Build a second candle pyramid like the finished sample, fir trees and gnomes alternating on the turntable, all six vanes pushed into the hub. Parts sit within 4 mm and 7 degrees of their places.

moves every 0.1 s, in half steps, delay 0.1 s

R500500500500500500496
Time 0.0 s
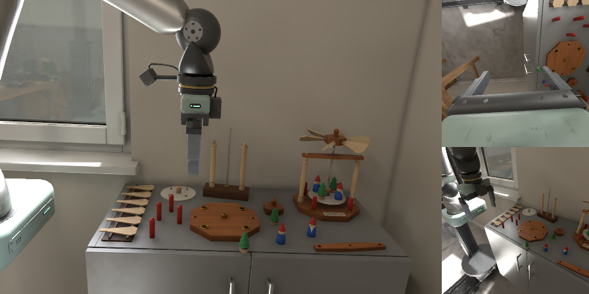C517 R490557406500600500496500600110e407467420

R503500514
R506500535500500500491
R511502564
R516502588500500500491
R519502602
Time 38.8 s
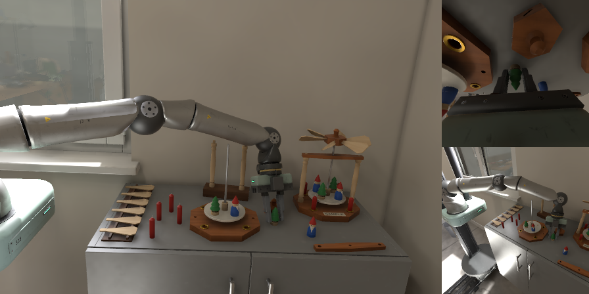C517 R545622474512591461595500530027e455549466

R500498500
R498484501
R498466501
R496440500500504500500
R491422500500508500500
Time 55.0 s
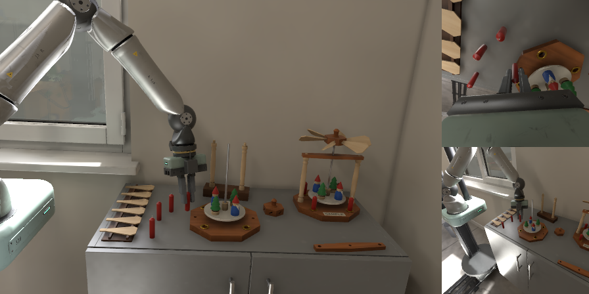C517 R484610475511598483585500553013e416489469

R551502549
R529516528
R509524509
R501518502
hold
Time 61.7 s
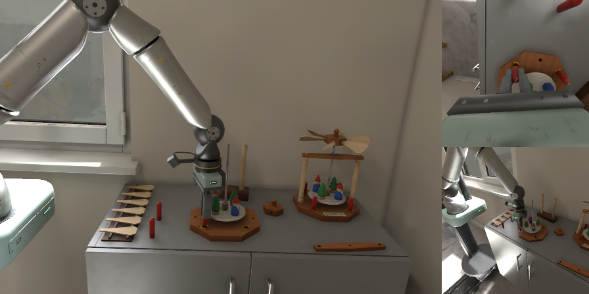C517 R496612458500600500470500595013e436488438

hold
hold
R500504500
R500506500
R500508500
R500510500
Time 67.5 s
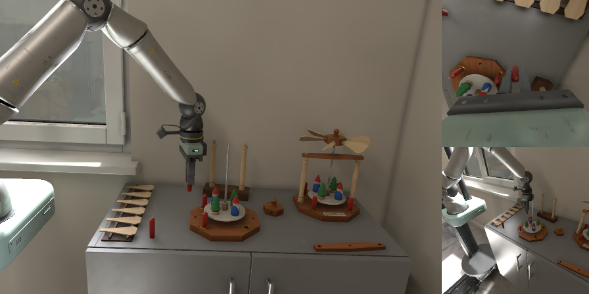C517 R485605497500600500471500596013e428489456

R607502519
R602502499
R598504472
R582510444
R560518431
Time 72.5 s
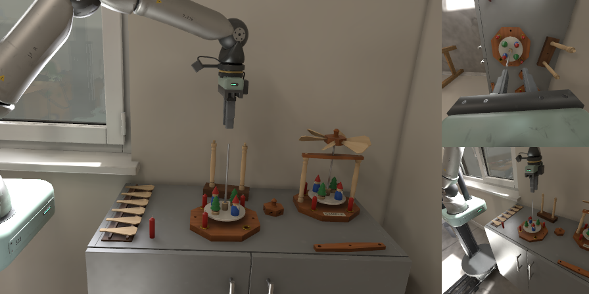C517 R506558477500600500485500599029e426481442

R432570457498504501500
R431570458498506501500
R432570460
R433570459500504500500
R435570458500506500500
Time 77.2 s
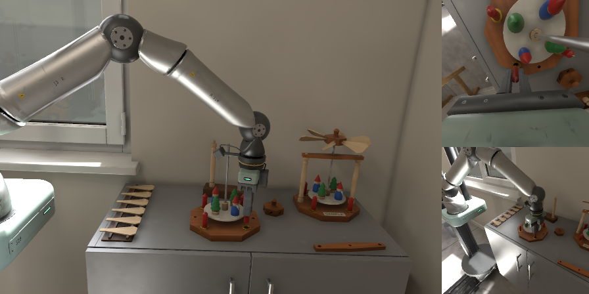C517 R523610459500600499522501598013e448503442

R500508500
hold
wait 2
R500502500
R500506500
R500510500
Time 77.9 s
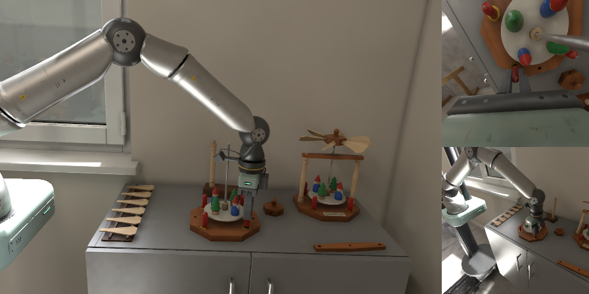C517 R523612460500600500522500598013e449505443

R500512500
R500512500
R500510500
R500510500
R500512500
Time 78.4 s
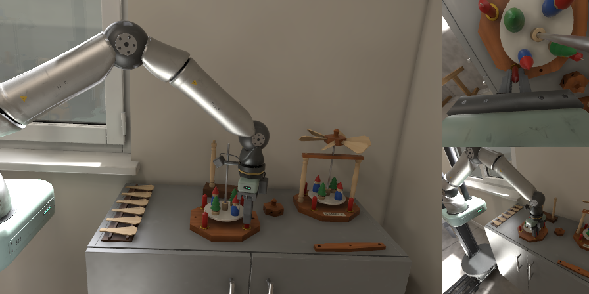C517 R523615459500600500522500598013e450506443

R500510500
R500506500
hold
hold
R500502500501500502510
hold
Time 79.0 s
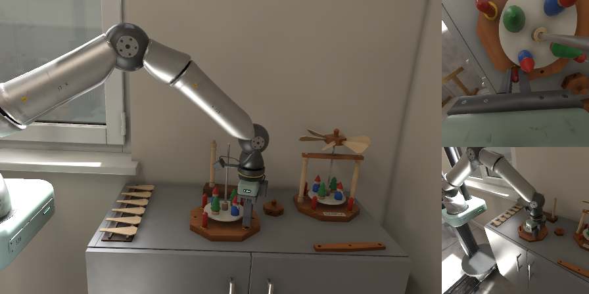C517 R523617459500600500522500598013e451507443

hold
hold
R500492500
R500476500
R500454500
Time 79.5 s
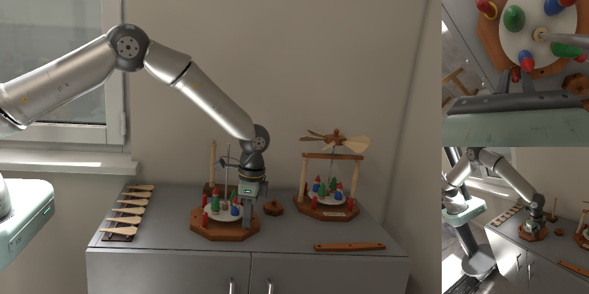C517 R523617459499600500522500598023e451507443

R500430500501500497500
R500410500500500496503
R500400500497500495500
R502398504497500495500
R502398513499500494500
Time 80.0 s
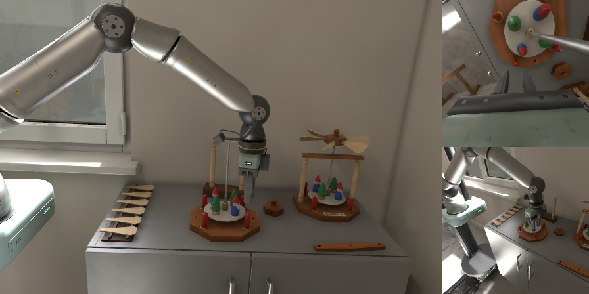C517 R523597460503600500522500598026e443497441

R500406531498500492504
R498424559498500492500
R497446581496500493500
R495470596496500493500
R495488603498500492503
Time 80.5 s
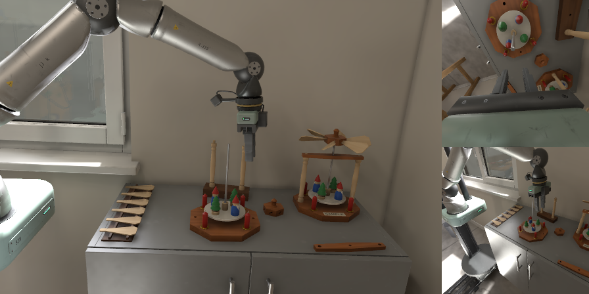C517 R523573472510599498522500598030e435490446

R495494605499500494500
R495494605499500494500
R494494605499500494500
R493496604499500494503
R495500600499500494500
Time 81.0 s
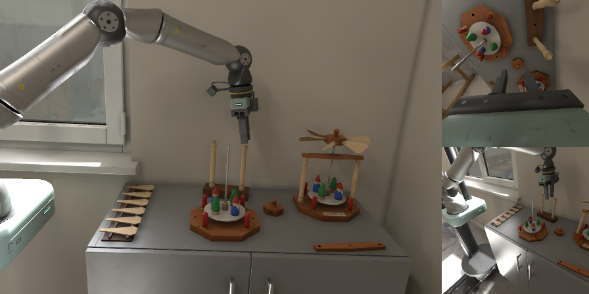C517 R522571501516599496522500598033e434497460

R498506588499500494500
R502522550
R506530517
R505518502
hold
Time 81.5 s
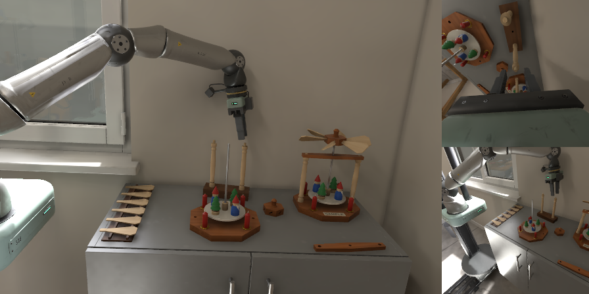C517 R522574519520598495522500598036e436508470

R499500498
hold
R502504499
R504516500
R506530499
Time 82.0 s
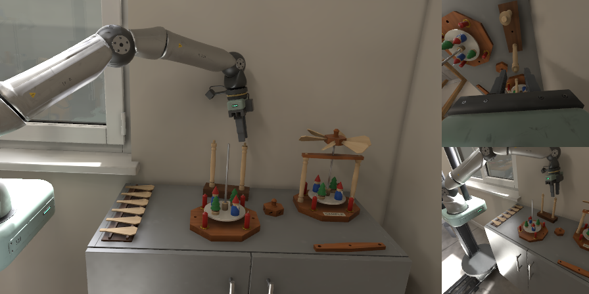C517 R522575519520598496522500598036e436508470

R508542498
R510546497
R508538498
R504522500
R502512499
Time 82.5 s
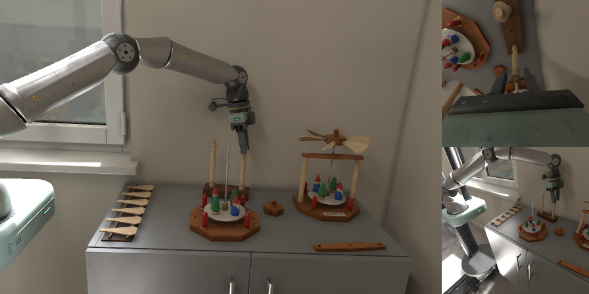C517 R524586518520598496522500598036e439512471

R502506499
R500502500
R500500500499500498464
hold
R500500500500500500500
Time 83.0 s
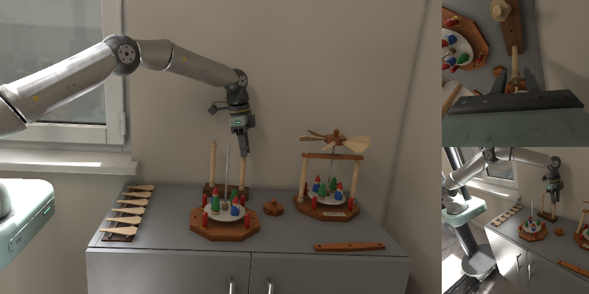C517 R524587518520598495522500598036e439513471

hold
hold
hold
hold
hold
R500494500
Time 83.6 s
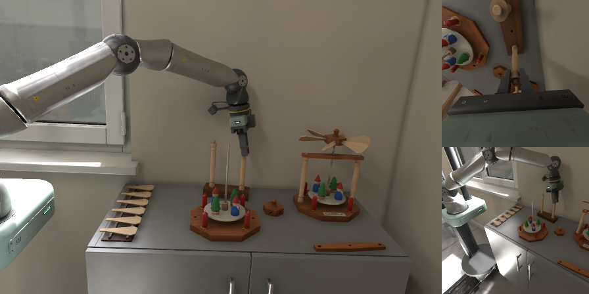C517 R524587518520598495522500598017e439513471

R500482500
R504470494
R515470477
R533478457
R547494437
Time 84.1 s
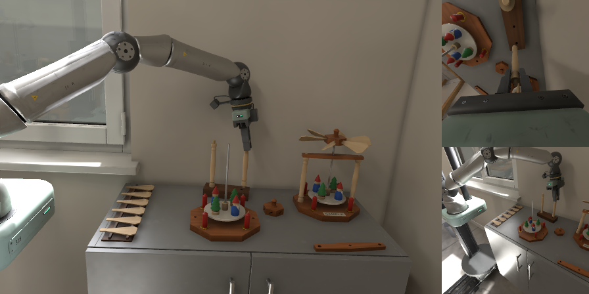C517 R527582515520598495522500598017e439511469

R549506423
R538508410
R521502405
R497494403
R479492408
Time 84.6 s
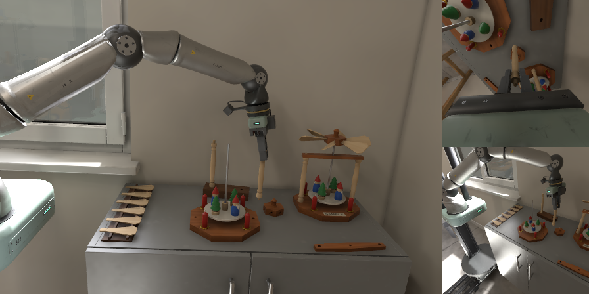C517 R536582491520598496522500598017e444507459

R470496412
R471506427
R484520459
R495528489
R500520500
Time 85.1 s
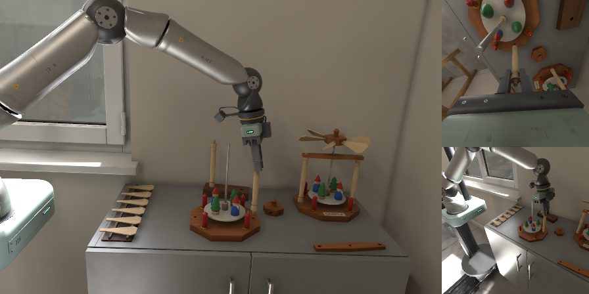C517 R530584473520598496522500598017e438494449

hold
hold
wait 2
R500504500
R501506502
R500510500
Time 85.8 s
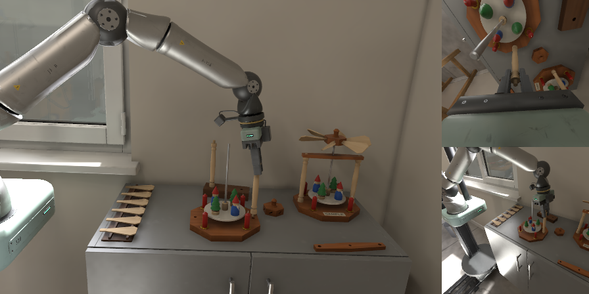C517 R530586473520598495522500598017e439495449

R500510500
R500510500
R500510500
R500512500
R500508500
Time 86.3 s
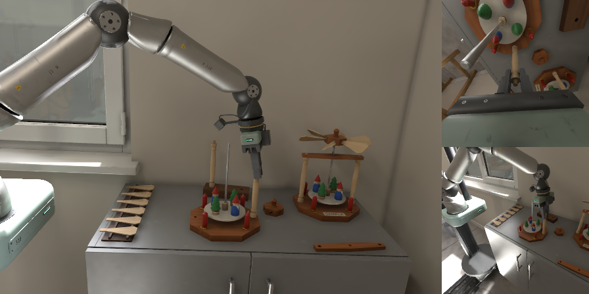C517 R530589473520598495522500598017e439496450

hold
R500500500
hold
R500500500500500500510
hold
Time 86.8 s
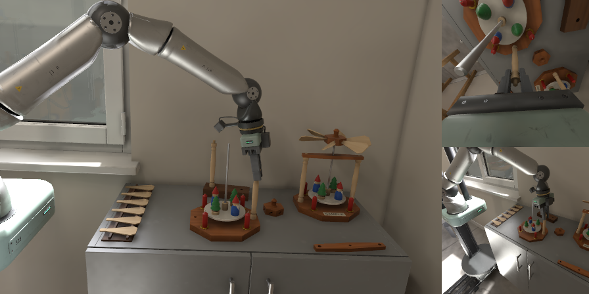C517 R530590473520598495522500598019e440496450

hold
R498488501
R495470503
R489448505500498500500
R485432510501496502504
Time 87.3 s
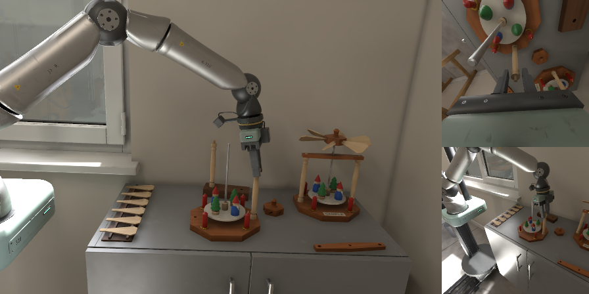C517 R529585474520598495522500598027e438495449

R476428529502490508500
R467432552503484514503
R458452569502480517500
R448478581500478518500
R444496590500478518500
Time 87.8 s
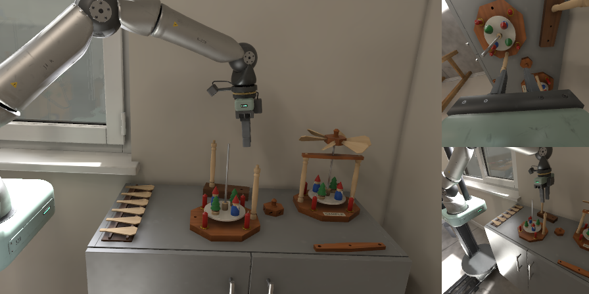C517 R520569487510599499508500600034e434490449

R442500591501482515500
R443500588501488511500
R445502589501494506503
R449508587
R451516582
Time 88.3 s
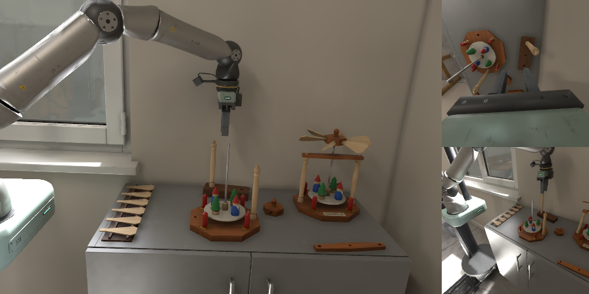C517 R505569512500600500496500600037e432494459

R465526560
R485534528
R497528504
R500514500
R500502500
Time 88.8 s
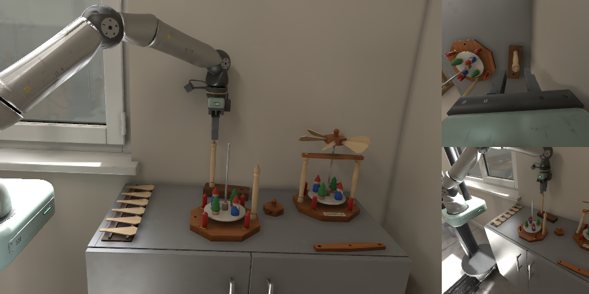C517 R499576522500600500496500600037e430497466

hold
hold
R500508500
R500520500
R500534500
R500544500
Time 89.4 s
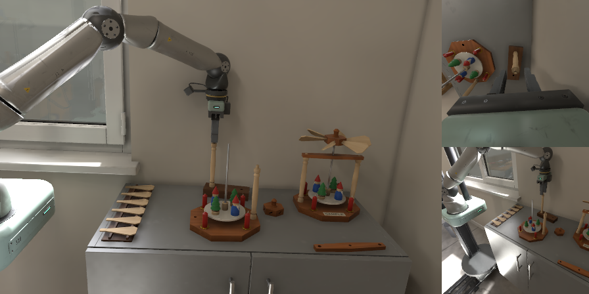C517 R499579522500600500496500600037e431498466

R500540500
R500530500
R500518500
R500510500
hold
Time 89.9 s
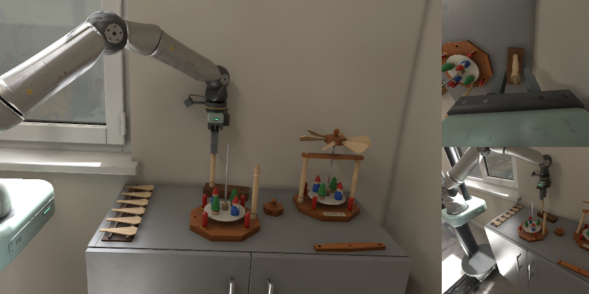C517 R499587522500600500496500600037e432500467

hold
R500500500500500500463
hold
hold
hold
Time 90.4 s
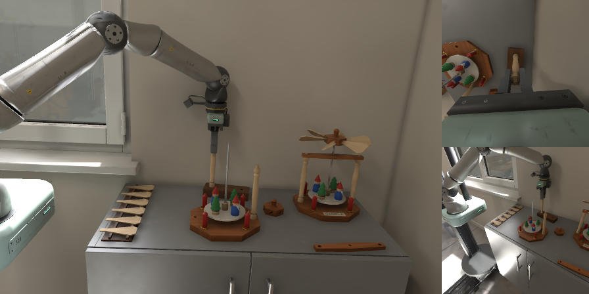C517 R499587522500600500496500600017e432500467

R500496500
R500482500
R496468495
R481470474
R462480450
R448494430
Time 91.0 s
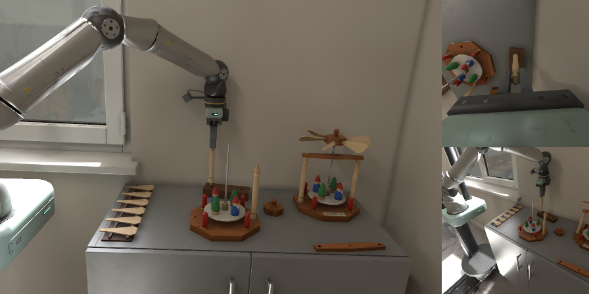C517 R497582519500600500496500600017e430496465

R444504416
R455506404
R471502399
R492496397
R510492397
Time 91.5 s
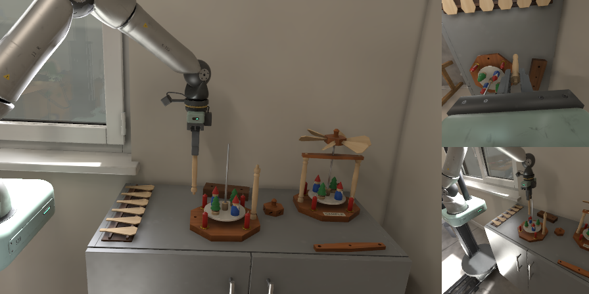C517 R484582496500600500496500600017e419480450

R520494399
R521502412
R514518446
R505532482e510506506
R501522497
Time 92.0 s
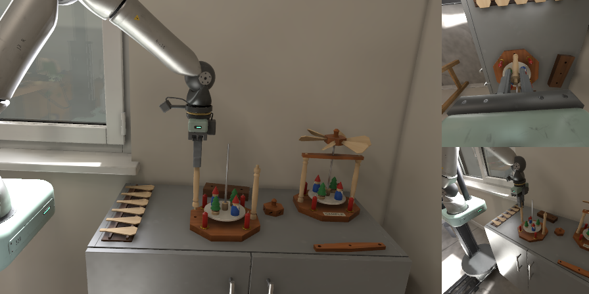C517 R488583472500600500496500600017e419476440

R500506500
hold
hold
hold
R500502500
R501506502
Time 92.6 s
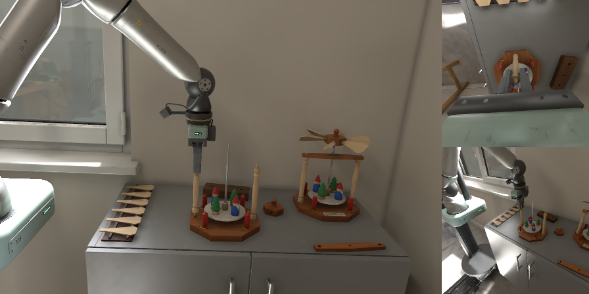C517 R488586471500600500496500600017e420476441

R500510500
R500512500
R500512500
R500512500
R500510500
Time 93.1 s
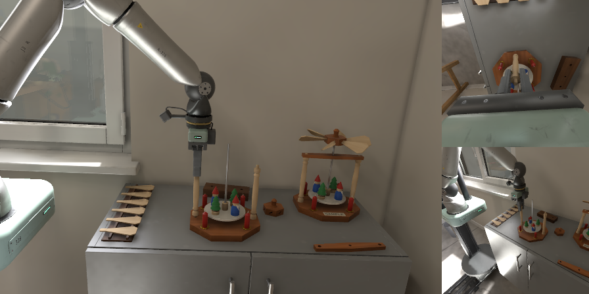C517 R488588472500600500496500600017e421477442

R500508500
hold
hold
R500500500500500500510
hold
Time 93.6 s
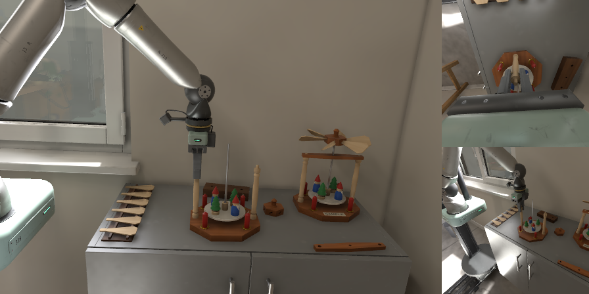C517 R488590472500600500496500600017e421478442

hold
hold
R500498500
R500480500
R503460501
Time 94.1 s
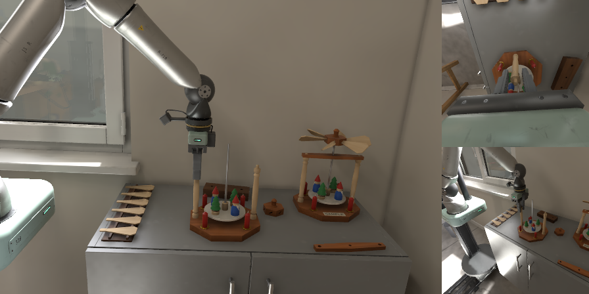C517 R488589472500600500496500600027e421478442

R521448503500500496500
R548446503500498491503
R579460506501498484500
R601474506501498479503
R611482508501498479500
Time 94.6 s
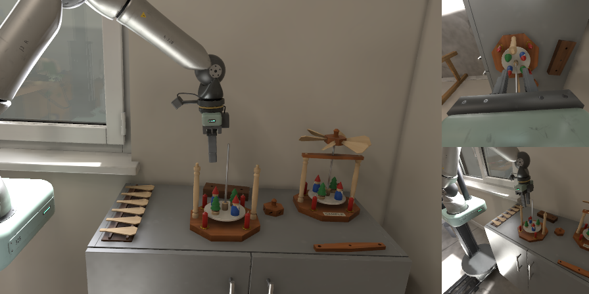C517 R501577473509600501495500600032e420477441

R613482507502498477500
R613488503501498475500
R613496498501498475505
R611510490503496474500
R606526480502496472500
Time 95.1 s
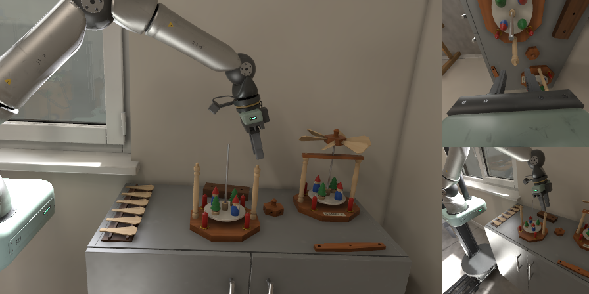C517 R532574474530595502493500600037e433487444

R596542469502498472500
R588554462503498474505
R578564455503498474500
R570572452504496476500
R565574451504496476500
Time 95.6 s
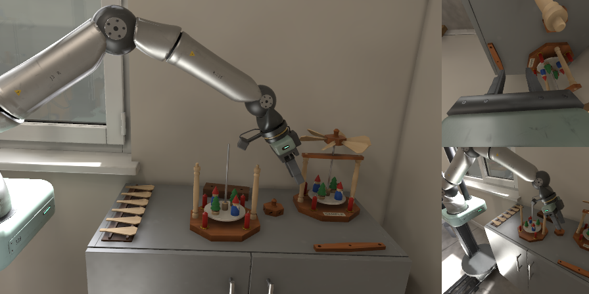C517 R557588464552585505490500600042e445499442

R564572449502498477504
R564572453502498477500
R564572453502498477500
R564574453503498479500
R559568462504498480500
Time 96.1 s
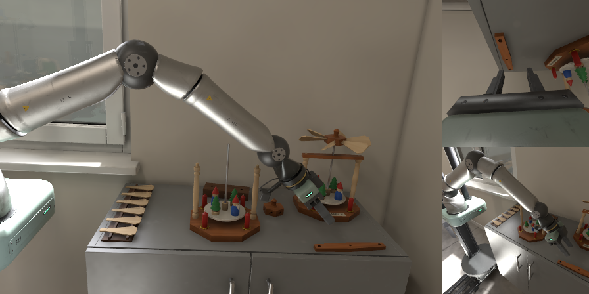C517 R575607451568573508488500599046e457515435

R549554476503498488500
R534536492
R517518498499500498500
hold
hold
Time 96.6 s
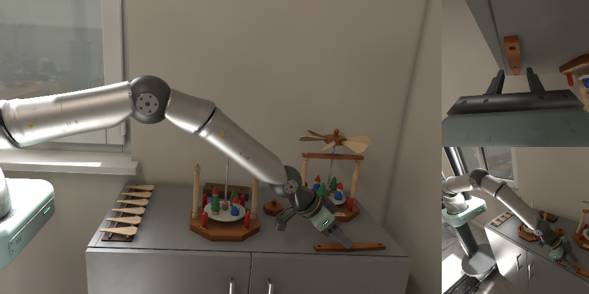C517 R585618446573567510487500599046e464532430

hold
R511510504
R522520505
R524522504
R518516500
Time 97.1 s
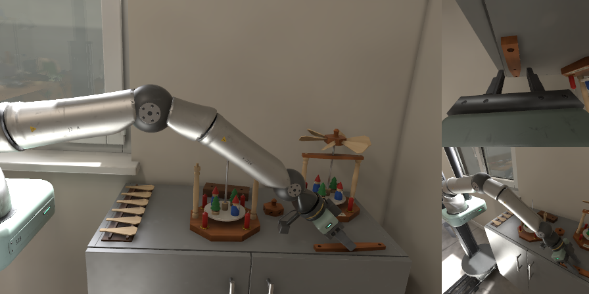C517 R588621447573567510487500599046e466537430

R510510502
R505506502
hold
hold
R500500500500500500460
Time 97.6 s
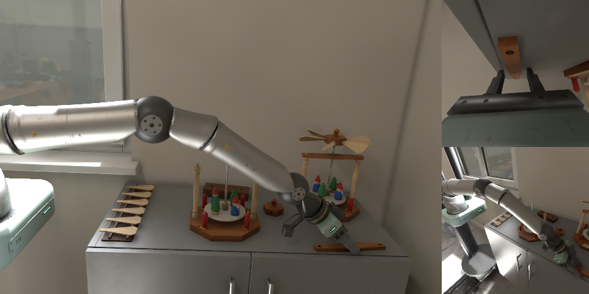C517 R590622447573567510487500599046e467543430

R500500500500500500460
R500500500500500500464
hold
R500498500
R499484498
R496468500
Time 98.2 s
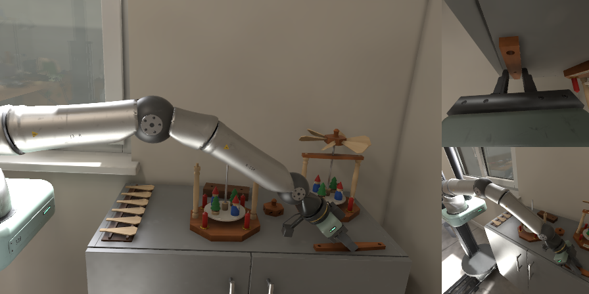C517 R590622447573567510487500599027e467543430

R479452508
R460442513500502500500
R440436518
R430438521500502500500
R426438523500504500500
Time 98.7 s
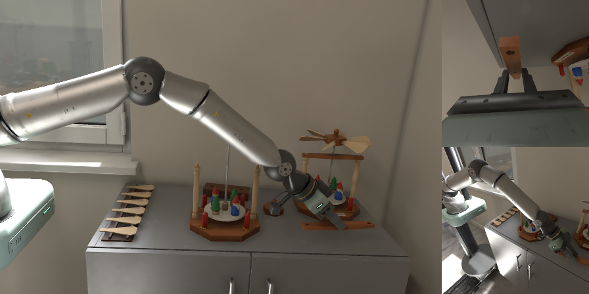C517 R580607450574567509488500599027e461523433

R426438525
R427438524
R426438523501504502500
R425438523
R426438525498502501500
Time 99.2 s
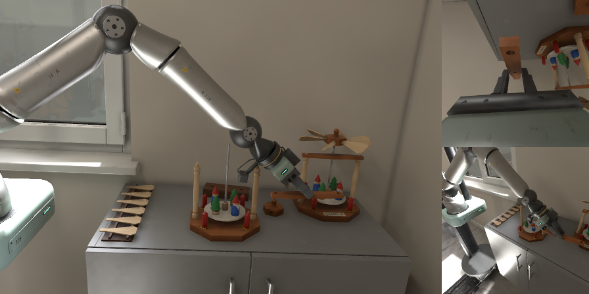C517 R559590457574567507491499600027e445499443

R426438523498502501500
R427438524500504500500
R427438524
R427438524498502501500
R427438524498502501500
